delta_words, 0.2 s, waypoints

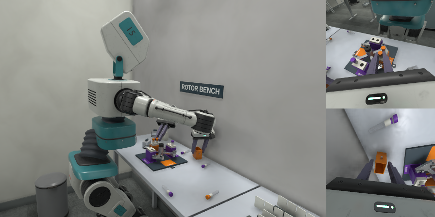R 232 488 1221, -8 91 40, -98 0 -21, 54. L -20 431 1265, -38 59 -71, -88 1 48, 15. Base. Camera 1232, 1 18 98, 100 -3 0

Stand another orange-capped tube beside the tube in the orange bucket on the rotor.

R left 1 down 1 tipaway 0 close 21 L down 3 tipaway 0 open 40 B500500500
